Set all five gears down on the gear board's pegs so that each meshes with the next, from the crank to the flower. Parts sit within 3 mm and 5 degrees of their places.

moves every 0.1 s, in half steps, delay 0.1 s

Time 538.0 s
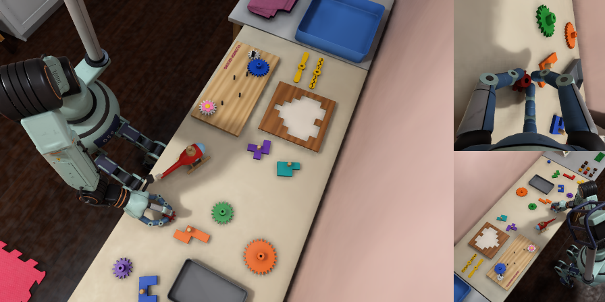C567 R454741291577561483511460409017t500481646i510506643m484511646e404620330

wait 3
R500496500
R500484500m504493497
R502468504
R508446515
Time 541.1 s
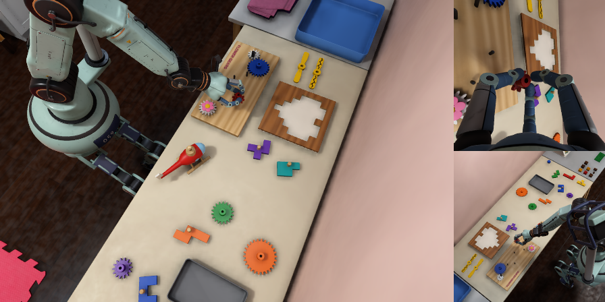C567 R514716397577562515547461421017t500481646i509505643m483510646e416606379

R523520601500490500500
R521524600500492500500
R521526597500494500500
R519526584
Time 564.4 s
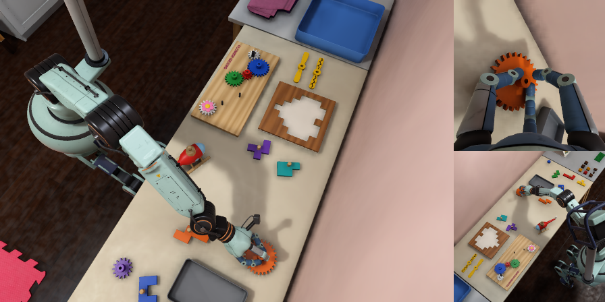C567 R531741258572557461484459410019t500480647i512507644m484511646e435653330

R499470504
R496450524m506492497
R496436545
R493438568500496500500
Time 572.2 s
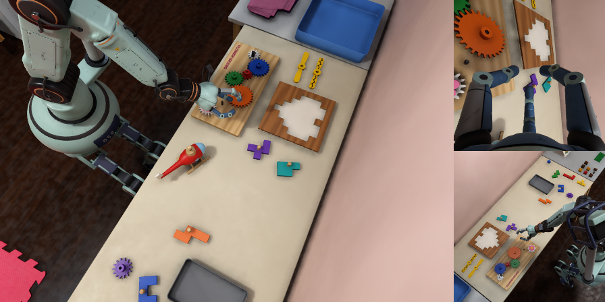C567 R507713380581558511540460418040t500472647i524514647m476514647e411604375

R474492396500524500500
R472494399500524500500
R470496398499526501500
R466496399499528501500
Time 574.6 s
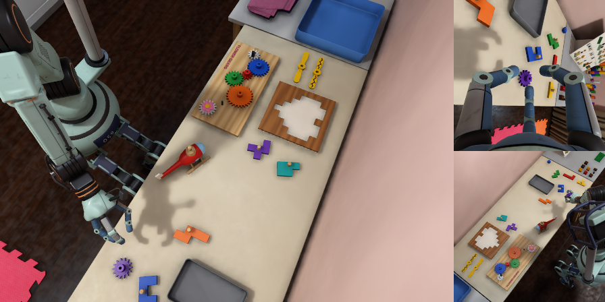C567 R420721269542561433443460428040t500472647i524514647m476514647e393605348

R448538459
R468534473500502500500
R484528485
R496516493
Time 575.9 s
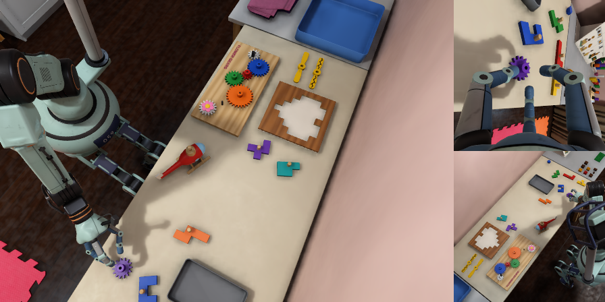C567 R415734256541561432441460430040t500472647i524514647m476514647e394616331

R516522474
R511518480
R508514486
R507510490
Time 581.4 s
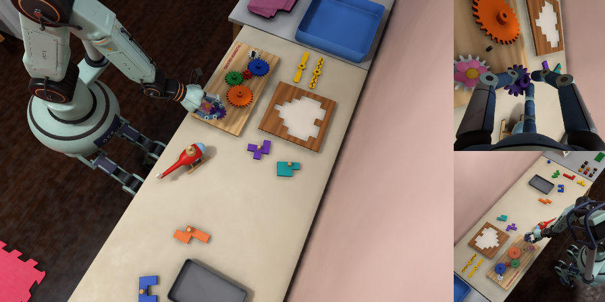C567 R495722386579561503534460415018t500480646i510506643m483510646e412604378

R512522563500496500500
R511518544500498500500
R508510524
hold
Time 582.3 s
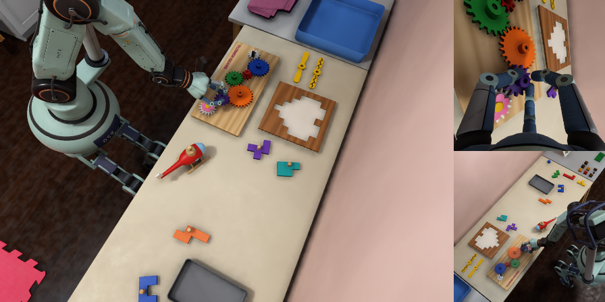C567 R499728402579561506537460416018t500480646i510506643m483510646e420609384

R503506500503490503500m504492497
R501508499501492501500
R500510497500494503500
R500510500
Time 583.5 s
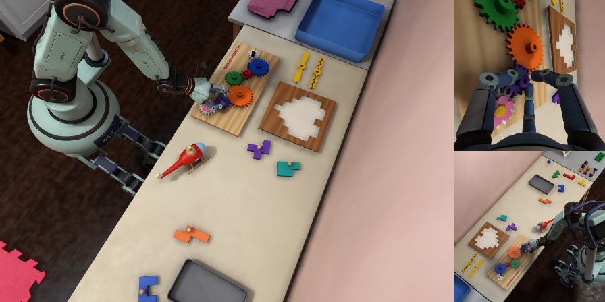C567 R499734401577563513544463418019t500480646i510506643m482509646e425612383

R500510500m506494497
R500510500
R500508500
R500504500
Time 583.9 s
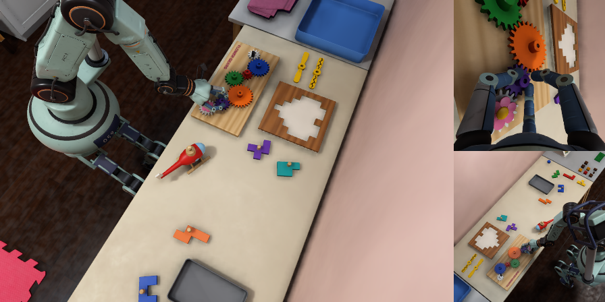C567 R499736401577563513544463418018t500480646i510506643m482510646e427614383

hold
hold
Rt500503499m502497499
Rt500499500m500499500
Rt500498500i502501500m498501500
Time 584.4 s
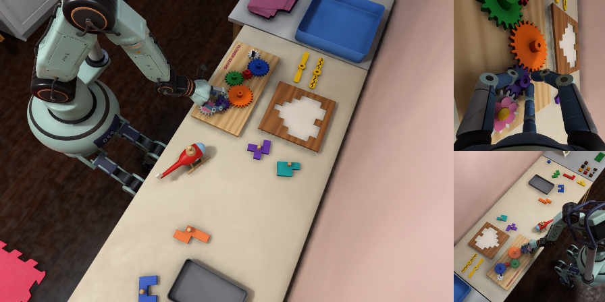C567 R499737401577563513544462418019t500480647i510506643m483511646e427614383

Rt500496500i504502500m496502500
Rt500490500i512507502m490505500
Rt500487500i515509503m488506500
Rt500491500i514508503m492504500
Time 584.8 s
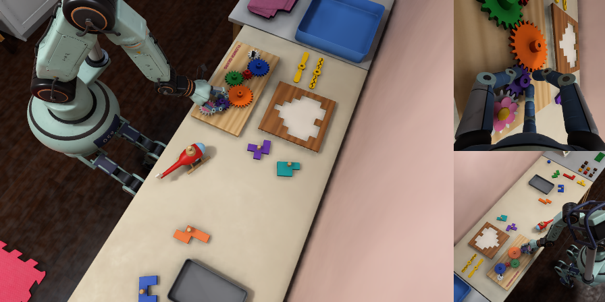C567 R499737401577563513544463418028t500475647i514508644m479513646e427614383

hold
Ri505503501
hold
hold
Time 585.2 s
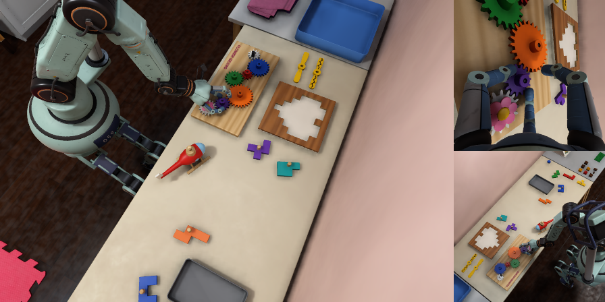C567 R499737401577563513544463418050t500467646i528516647m471517646e427614383

hold
R500492500t500499500
R500480500
R497462500
R493442499
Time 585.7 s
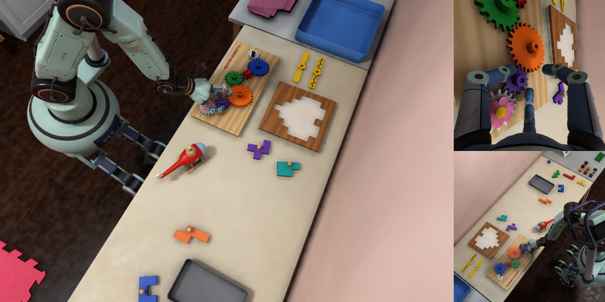C567 R499733401577563513544463418051t500466646i529517647m471517646e425613383

R484424496
R474416495
R472422495
R469436495
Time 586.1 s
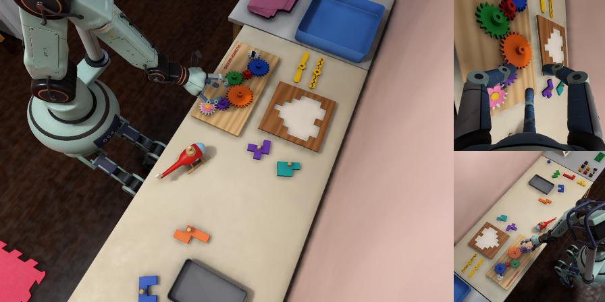C567 R495717401577563513544462418051t500466646i529517647m471517646e409603381

R473452497
R479466496
R489482498
R496494499
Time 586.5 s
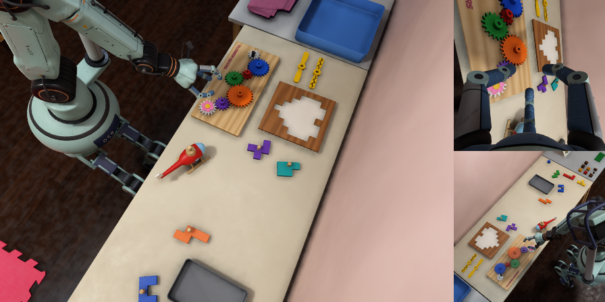C567 R489707400577563513544462418051t500466646i529517647m471517646e394597379

hold
hold
hold
hold
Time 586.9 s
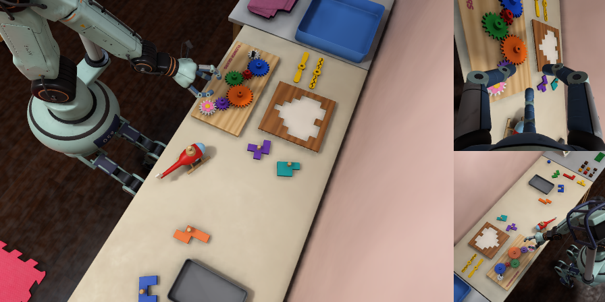C567 R489707400577563513544462418051t500466646i529517647m471517646e392597379

hold
hold
hold
hold
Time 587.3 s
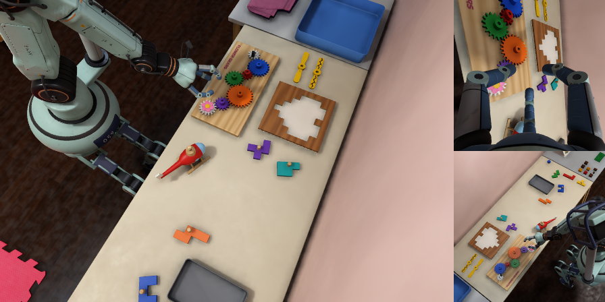C567 R489707400577563513544462418051t500466646i529517647m471517646e392597379

done
